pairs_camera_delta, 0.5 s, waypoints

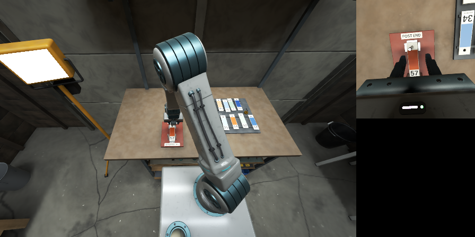R -29 27 833, -2 35 94, 100 -2 3, 45. Base. Camera 795, 0 -59 -81

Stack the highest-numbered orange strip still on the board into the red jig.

position x=+181 y=-32 z=+19 rotation rx=-6.6 ry=+0.4 rz=-0.1 | base forward=+0 left=+0 turn_left=+0.0
